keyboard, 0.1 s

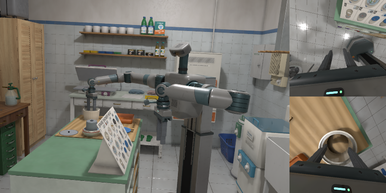R -454 552 2167, 0 100 0, -67 0 75, 88. L 105 439 1191, 0 100 0, -29 0 96, 44. Base. Camera 640, 1 18 98, 100 -5 0

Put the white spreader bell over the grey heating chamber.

R> f1
